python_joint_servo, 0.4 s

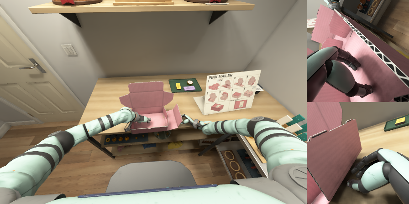R joints 45 48 -105 63 43 53 76, 434 -201 19, -3 93 -37, 100 3 0, 14, tips 13 26 104, 18 52 105, 3 53 106. L joints 40 31 -64 82 73 -44 -33, 439 40 15, 28 2 -96, -5 100 1, 45, tips 12 -10 104, 16 -66 104, 3 -69 105. Torso joints 400. Base. Head -4 49. Camera 70 -6 678, 64 -4 -76, -6 -100 0
right.servo_j([0.783, 0.840, -1.830, 1.108, 0.750, 0.923, 1.325])
right.gripper.move(0.014)
right.move_thumb(0.013, 0.026, 0.104)
right.move_index(0.018, 0.052, 0.105)
right.move_middle(0.003, 0.053, 0.106)
left.servo_j([0.698, 0.533, -1.122, 1.424, 1.282, -0.760, -0.579])
left.gripper.move(0.045)
left.move_thumb(0.012, -0.010, 0.104)
left.move_index(0.016, -0.066, 0.104)
left.move_middle(0.003, -0.069, 0.105)
torso.move(0.400)
base.move(0.000, 0.000, 0.000)
head.move(-0.062, 0.862)

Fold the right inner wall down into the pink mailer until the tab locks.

right.servo_j([0.787, 0.840, -1.791, 1.185, 0.811, 0.832, 1.288])
right.move_thumb(0.013, 0.026, 0.105)
right.move_index(0.018, 0.052, 0.106)
left.servo_j([0.697, 0.518, -1.131, 1.393, 1.272, -0.761, -0.585])
left.gripper.move(0.047)
left.move_index(0.018, -0.070, 0.106)
head.move(-0.060, 0.862)
